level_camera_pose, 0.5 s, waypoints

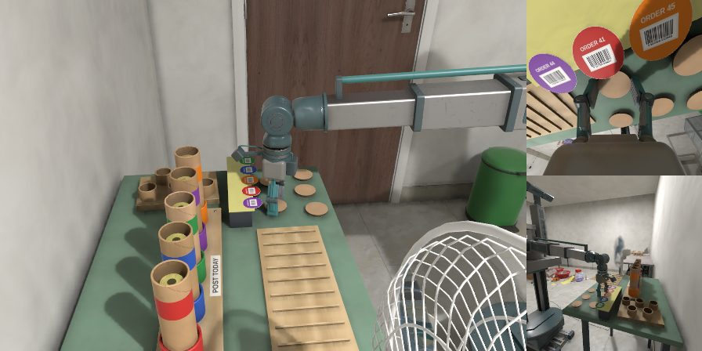R 29 583 843, 0 100 0, 25 0 97, 52. Base. Camera 599, 0 51 86, 100 0 0
R507646461500600500525500597052 B500500500

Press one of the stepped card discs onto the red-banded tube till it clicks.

R509638458500600500525500597044
